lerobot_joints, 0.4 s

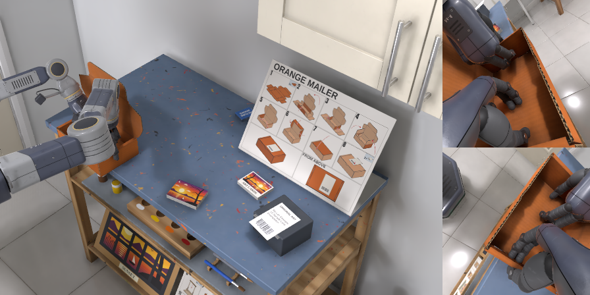R joints 12 91 -108 54 106 -71 -46, 562 -95 824, -4 -51 -86, 7 86 -51, 9, tips 16 36 122, 23 59 123, 6 61 123, -10 43 56, -22 42 51. L joints 14 59 -49 48 74 -79 -67, 590 57 797, 0 0 -100, -9 100 0, 39, tips 16 -19 124, 24 -74 125, 6 -72 125, -10 -41 62, -22 -40 57. Torso joints 508. Base. Camera -202 -1172 2039, 56 48 -68, 65 -76 0
{"right_j1.pos": 11.9, "right_j2.pos": 90.5, "right_j3.pos": -108.1, "right_j4.pos": 53.9, "right_j5.pos": 105.9, "right_j6.pos": -71.1, "right_j7.pos": -46.2, "right_grip.pos": 9, "right_thumb_x.pos": 15.5, "right_thumb_y.pos": 36.3, "right_thumb_z.pos": 122.3, "right_index_x.pos": 23.1, "right_index_y.pos": 59.4, "right_index_z.pos": 123.4, "right_middle_x.pos": 5.9, "right_middle_y.pos": 61.1, "right_middle_z.pos": 123.2, "right_ring_x.pos": -9.9, "right_ring_y.pos": 43.3, "right_ring_z.pos": 56.2, "right_little_x.pos": -21.7, "right_little_y.pos": 42.1, "right_little_z.pos": 51.1, "left_j1.pos": 13.9, "left_j2.pos": 59.3, "left_j3.pos": -48.6, "left_j4.pos": 48.1, "left_j5.pos": 73.8, "left_j6.pos": -79.1, "left_j7.pos": -66.9, "left_grip.pos": 40, "left_thumb_x.pos": 15.7, "left_thumb_y.pos": -19.4, "left_thumb_z.pos": 124.0, "left_index_x.pos": 23.9, "left_index_y.pos": -73.5, "left_index_z.pos": 124.7, "left_middle_x.pos": 6.0, "left_middle_y.pos": -72.5, "left_middle_z.pos": 124.6, "left_ring_x.pos": -10.1, "left_ring_y.pos": -41.1, "left_ring_z.pos": 62.5, "left_little_x.pos": -21.5, "left_little_y.pos": -40.0, "left_little_z.pos": 56.6, "t1.pos": 507.8, "forward.pos": 0.0, "left.pos": 0.0, "turn_left.pos": 0.0}

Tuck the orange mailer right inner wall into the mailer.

{"right_j1.pos": 11.0, "right_j2.pos": 89.2, "right_j3.pos": -108.5, "right_j4.pos": 52.3, "right_j5.pos": 105.2, "right_j6.pos": -70.9, "right_j7.pos": -46.7, "right_grip.pos": 0, "right_thumb_x.pos": 17.8, "right_thumb_y.pos": 59.0, "right_thumb_z.pos": 113.0, "right_index_x.pos": 21.7, "right_index_y.pos": 50.9, "right_index_z.pos": 120.1, "right_middle_x.pos": 5.9, "right_middle_y.pos": 52.3, "right_middle_z.pos": 119.9, "right_ring_x.pos": -10.0, "right_ring_y.pos": 43.5, "right_ring_z.pos": 55.9, "right_little_x.pos": -21.2, "right_little_y.pos": 41.6, "right_little_z.pos": 51.6, "left_j1.pos": 13.5, "left_j2.pos": 58.6, "left_j3.pos": -48.7, "left_j4.pos": 46.2, "left_j5.pos": 73.6, "left_j6.pos": -78.1, "left_j7.pos": -68.4, "left_grip.pos": 36, "left_thumb_x.pos": 14.9, "left_thumb_y.pos": -23.0, "left_thumb_z.pos": 124.0, "left_index_x.pos": 23.9, "left_index_y.pos": -73.3, "left_index_z.pos": 125.6, "left_middle_x.pos": 6.0, "left_middle_y.pos": -73.0, "left_middle_z.pos": 125.5, "left_ring_x.pos": -10.1, "left_ring_y.pos": -41.1, "left_ring_z.pos": 62.5, "left_little_x.pos": -20.9, "left_little_y.pos": -40.2, "left_little_z.pos": 56.1, "t1.pos": 506.2, "forward.pos": 0.0, "left.pos": 0.1, "turn_left.pos": 0.0}
